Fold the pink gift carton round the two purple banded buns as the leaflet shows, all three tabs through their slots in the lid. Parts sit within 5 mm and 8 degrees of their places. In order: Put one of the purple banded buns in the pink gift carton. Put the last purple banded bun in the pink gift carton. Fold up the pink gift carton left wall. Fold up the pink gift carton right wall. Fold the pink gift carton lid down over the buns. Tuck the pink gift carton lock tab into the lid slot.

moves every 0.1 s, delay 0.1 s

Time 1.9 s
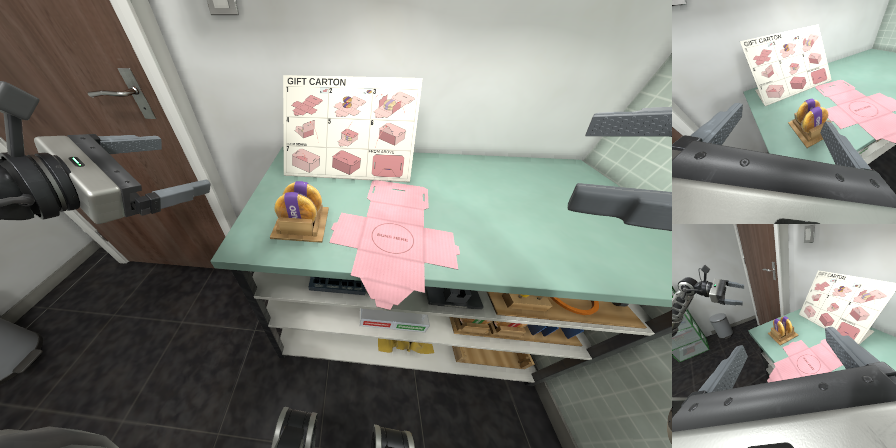C543 R557522296428525564562483577110e607579251 L441543333548528583576534445110e388575239 E509543

hold
B505500505
B518500519
B534501535
L499502502 B545502545
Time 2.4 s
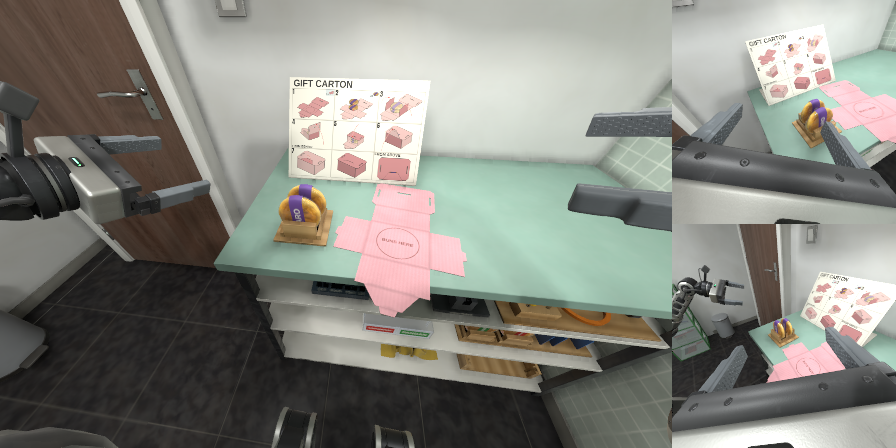C543 R557522296428525564562482577110e607579252 L441543333548527583576534445110e388575240 E509543

R499501502 L499501501 B546502546
B539501540
B525501526
B509500510
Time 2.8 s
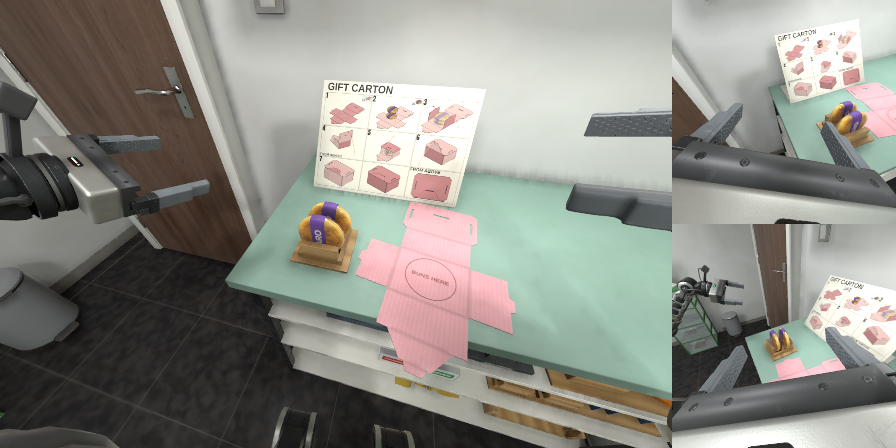C543 R557522296428526564562483577110e607579248 L441544332548528583576533444110e388575238 E509543

L501499499
R501499498 L501499499
hold
hold
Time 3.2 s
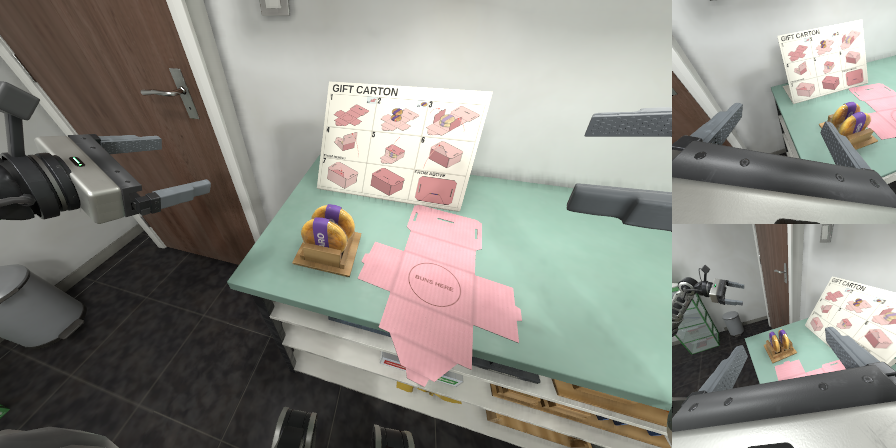C543 R557522296428525564562483577110e607579251 L441543333548528583576534445110e388575239 E509543

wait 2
E496501
E476506
E446513
E418520
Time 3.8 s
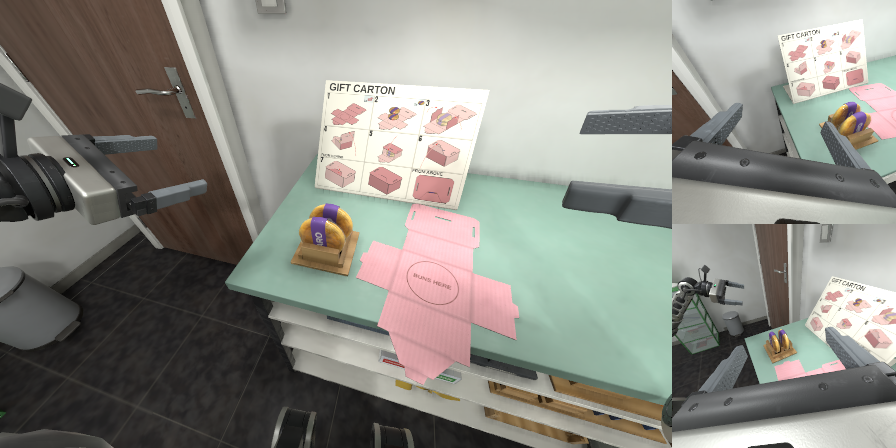C544 R555522298426525562560483578110e606579254 L438543331546528584578534447110e388575236 E507544

E407523
E418520
E447513
hold
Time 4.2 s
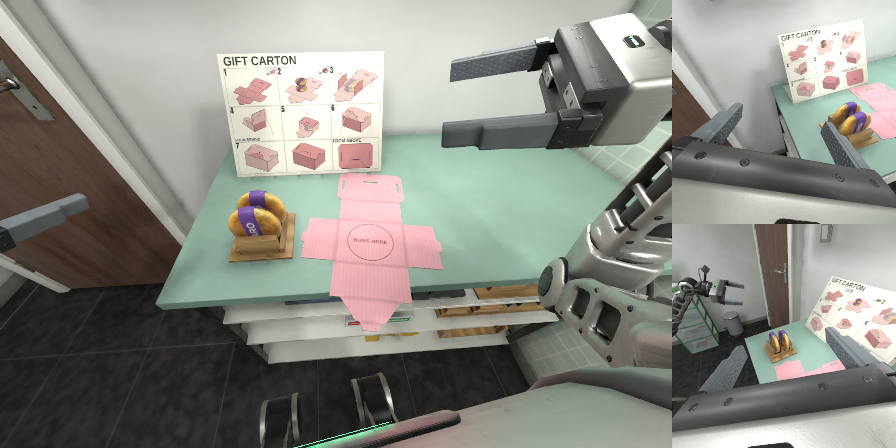C549 R527520313409525532528483594110e591577290 L407542303513528595591534478110e393573196 E486549

hold
hold
hold
hold
hold
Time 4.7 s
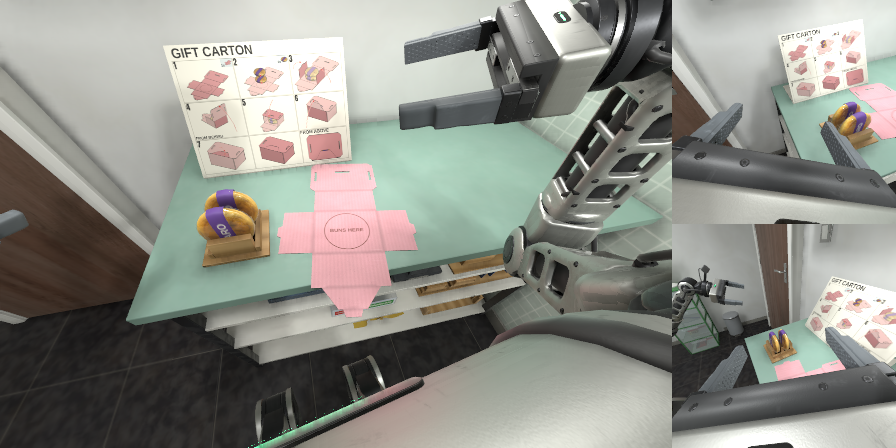C550 R520520315406525524520483597110e585577298 L400541294504528596593534486110e396573187 E481550

R489503501492499500500 L498505505498501498500
R478506502485498499500 L497510510495501496500
R473507502482498498500 L497513511494501496500
R472508501482499497500 L498512510494502496500
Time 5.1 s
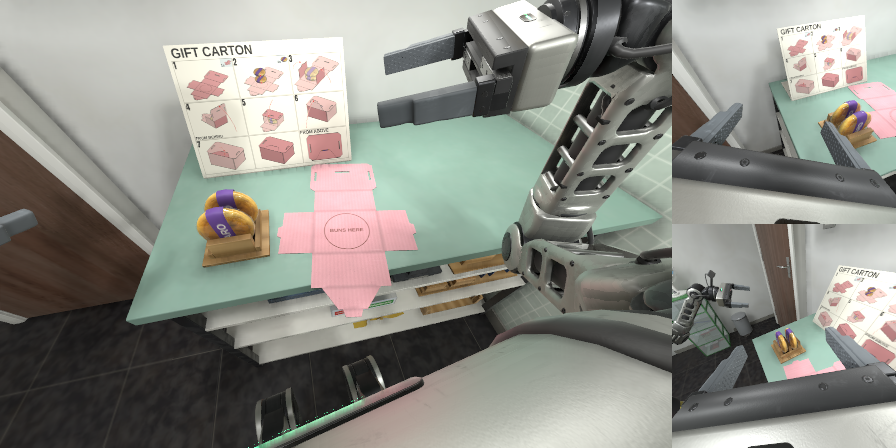C550 R513522316406530518517497598110e584575300 L400544297507532594594529483110e394571188 E481550

R471508499483499496500 L499512511494502496500
R470509497483499495500e484491515 L499512511494502497500
R468509495483500494500e480490517 L499511510494502497500
R467510493484501493500e479489517 L499511510493501497500
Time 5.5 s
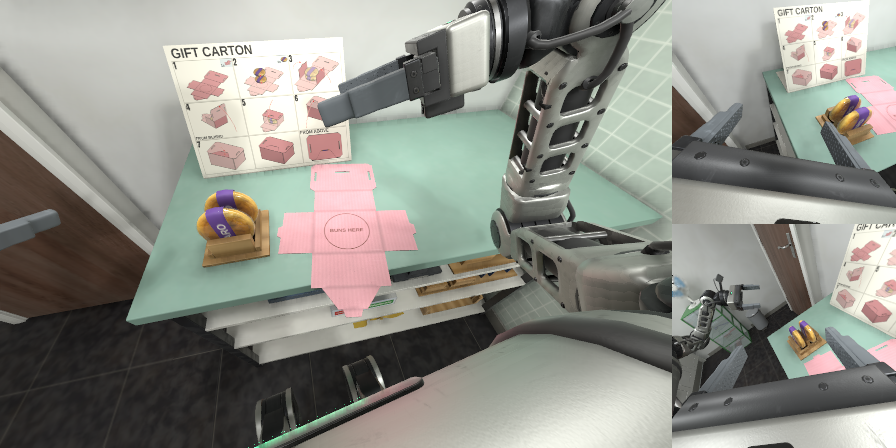C550 R500526315408539507517522596110e580571306 L399550302511540591595523478110e390566190 E481550

R467511491485501492500e477488516 L500511510493501498500
R467512489485502490500e473486516 L501511509494502498500
R466513487486503489500e471486515 L501510509494503498500
R467515486488504488500e469486513 L500510509493502498500
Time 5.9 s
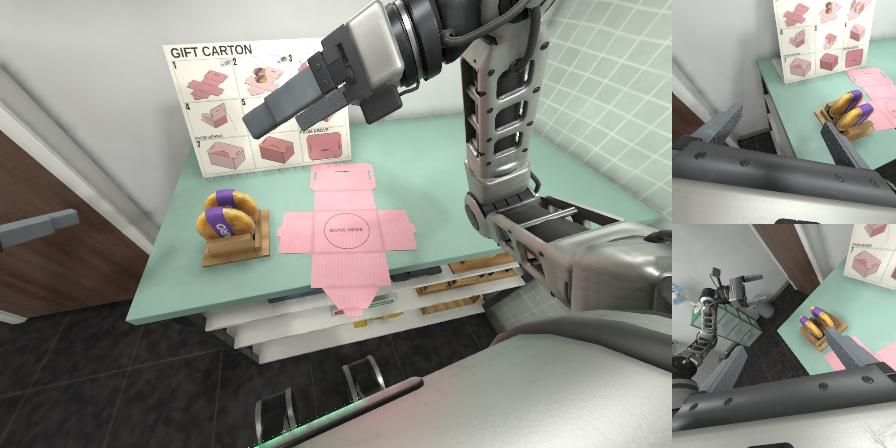C550 R485531311415552498524542588110e569565314 L399554306515549586595516474110e384559194 E481550

R469517485490505487500e466486510 L501510509493502498500
R470518484492506486500 L501510508493502499500
R471518484494508486500e469481508 L501509507493502499500
R474519484496509486500e475476509 L500509507494502499500e493485511
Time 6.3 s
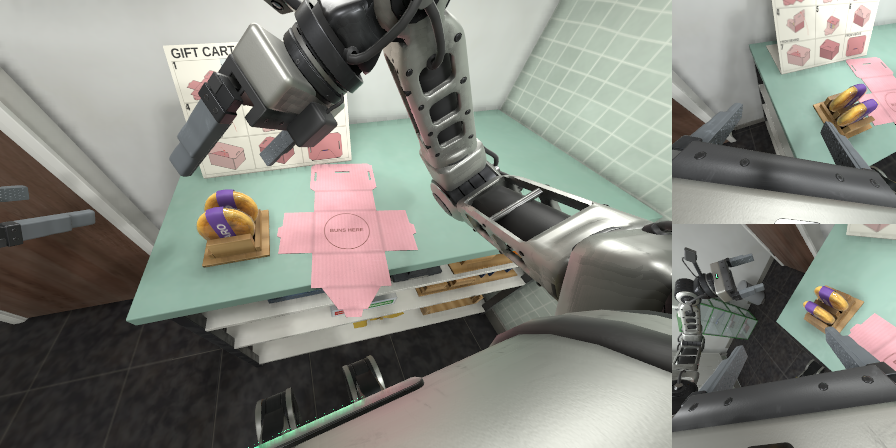C550 R471538304427568496540547578110e555559319 L400559310519558579594511469110e379549198 E481550

R477521485498510486500e477474508 L500509506494502500500e496494513
R479522487500511487500e477473506 L500508506493501500500e498503516
R482521489502512488500e477474504 L500508506493501500500e500509519
R485521491504513489500e477472502 L500508505493502500500e501511519
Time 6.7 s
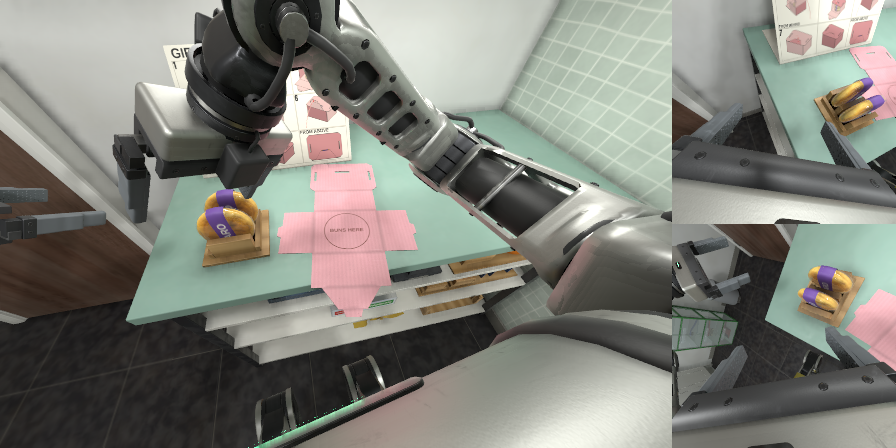C550 R461548298443582506562538569110e544548322 L400563313521566572594507466110e377546204 E481550

R487521493505513490500e478471500 L500507505493502501500e501510520
R489520496507514491500e478473498 L500507505493501501500e500506518
R492519499508514493500e478475496 L500507504493501501500e501506517
R494518501509513494500e479476494 L499506503493501501500
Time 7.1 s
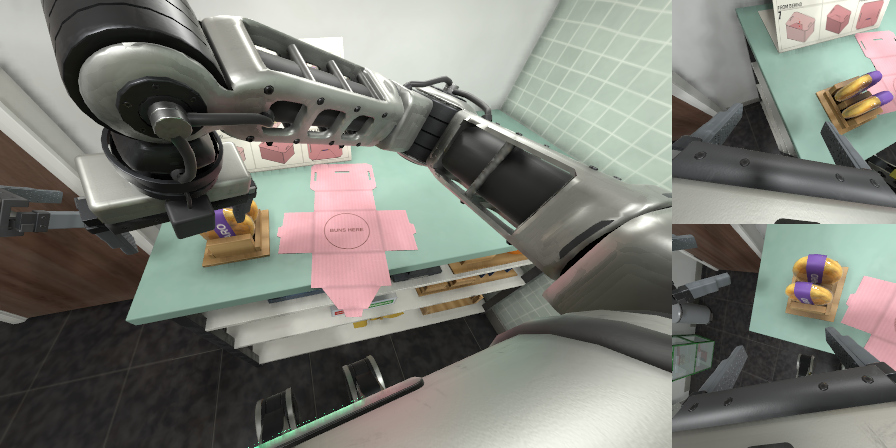C550 R455557296459588524580521556110e533536322 L400566315522573564593504463110e378550212 E481550

R495516503511513495500e480476493 L498505503493501501500e500501509
R496514505512513497500e480476492 L498505502493501502500e501503516
R498512507513512498500e482478491 L498505502492501502500
R499511509513511499500e483479490 L498505502493500502500
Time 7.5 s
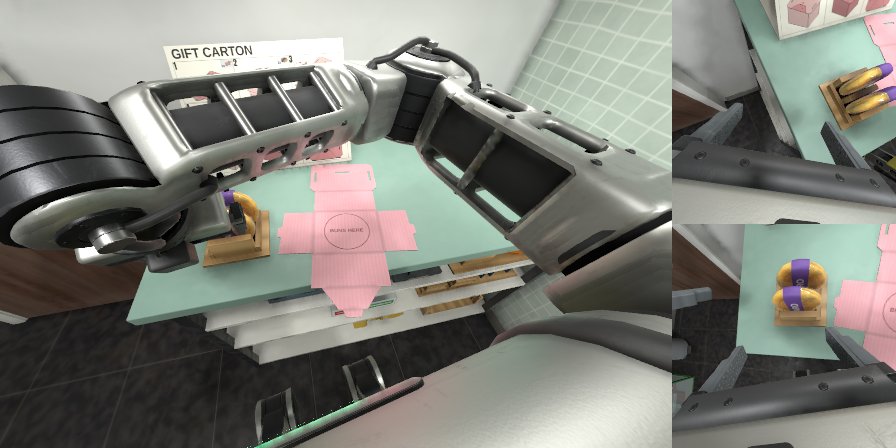C550 R453564298472584546591508541110e524525319 L399569316522581555592502461110e378552219 E481550

R499509510513511500500e482480488 L497504502493500502500
R499507511514511501500e482480487 L497504501493500502500
R500506513514510502500e482477484 L496503501493500502500
R500505512514509502500e483484485 L496502500494500502500
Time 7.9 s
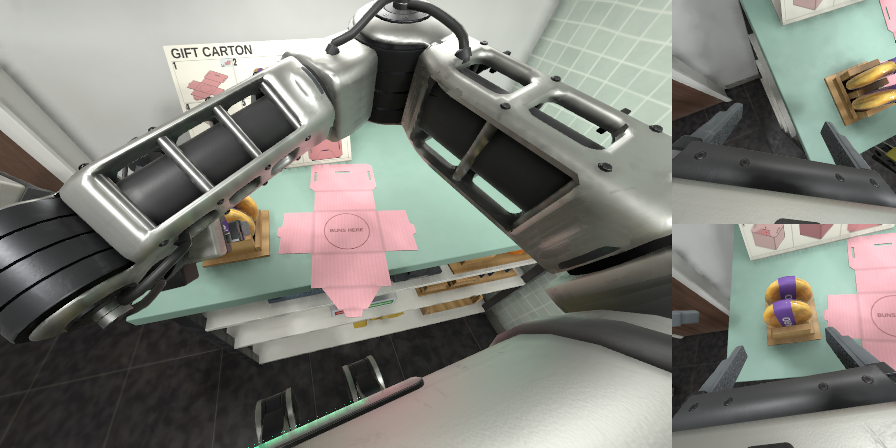C550 R453568302481572567597501526110e516516314 L398571317519587546592501461110e379553226 E481550

R500502507508505501500e490493491 L497502500496500501500
R500500502502502501500 L499501500
hold
hold
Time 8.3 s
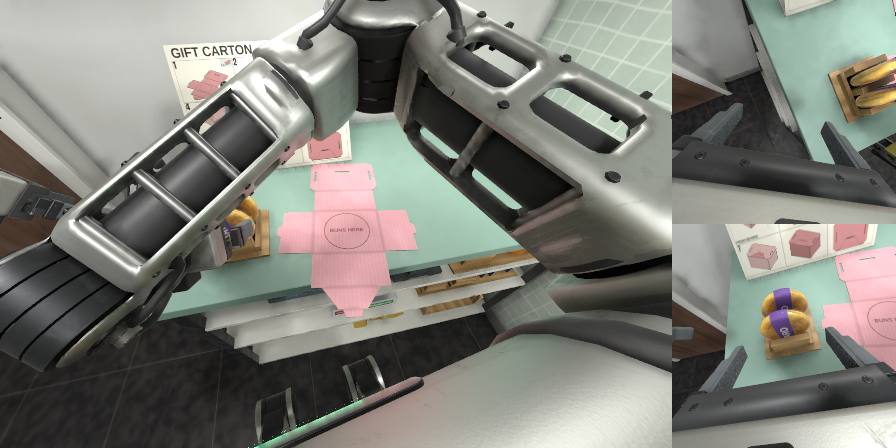C550 R453569305485564575598501519110e512511310 L397571317518589542592500461110e379552229 E481550

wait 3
R501501500
hold
R500500500
hold
hold
R498510508500499500500
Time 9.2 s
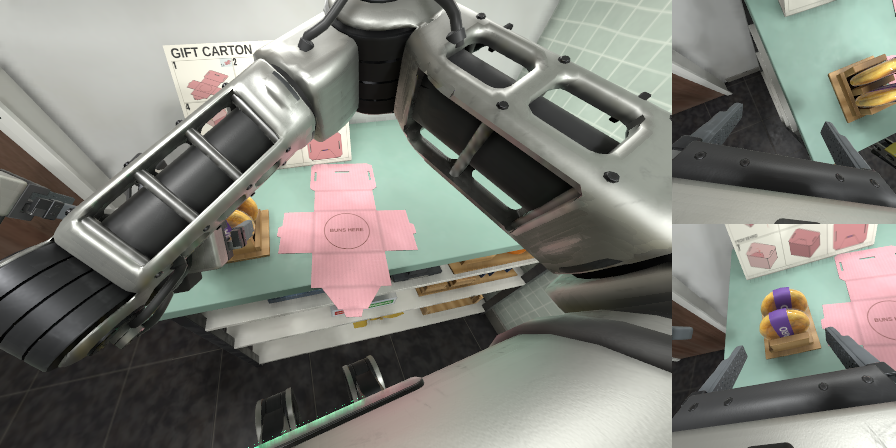C550 R453569305485564575598500519110e512512310 L397571317518589542592500461110e379552229 E481550

R496520517
R496523520500499500500
R496522520
R496522522500499500500
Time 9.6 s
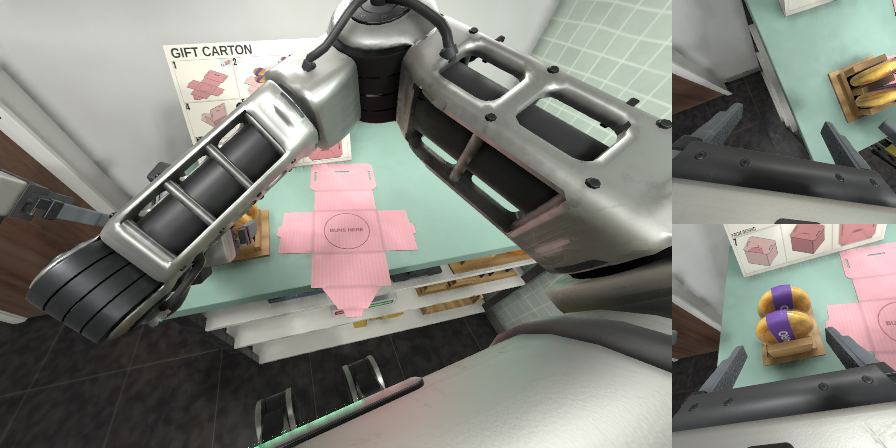C550 R451576311484565575598500520110e513515312 L397571317518589542592500461110e379552229 E481550

R495521522
R496512515
R499504505
R500501501
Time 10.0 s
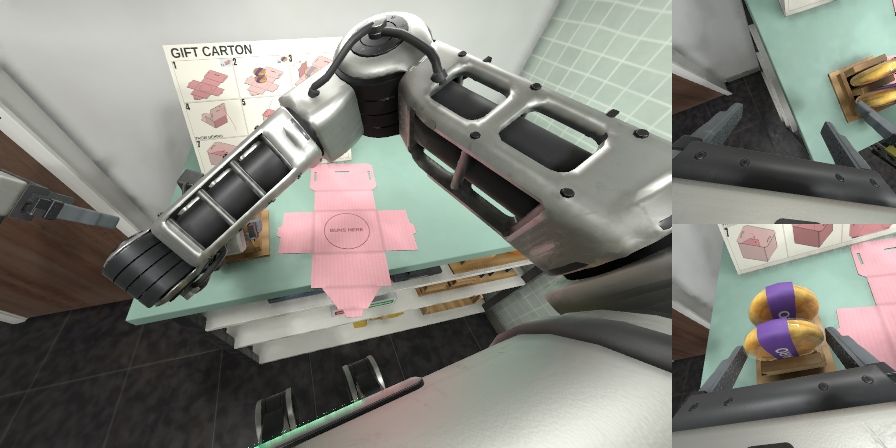C550 R450584319484565575598500521110e514519313 L397571317518589542592500461110e379552229 E481550

hold
R500500500
R500500500500500500480
hold
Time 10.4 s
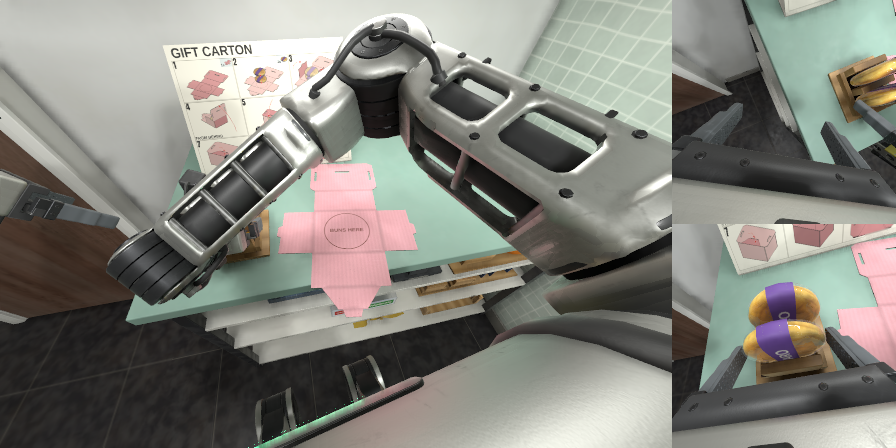C550 R450584320484565575598500521110e514520314 L397571317518589542592500461110e379552229 E481550

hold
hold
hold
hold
